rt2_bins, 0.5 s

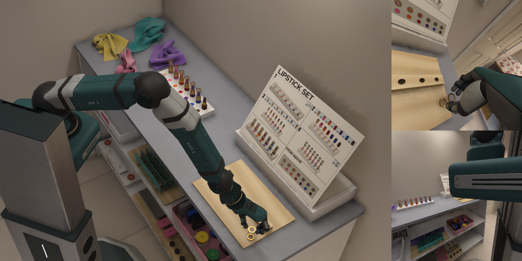R 102 -630 70, 0 0 -100, 4 -100 0, 25, tips 15 27 124, 23 67 125, 6 67 125. Base. Camera -798 -753 1401, 66 24 -71, 35 -94 1

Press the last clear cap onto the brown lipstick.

0 128 128 118 128 128 128 189 128 128 128 128 128 128 128 128 128 128 128 128
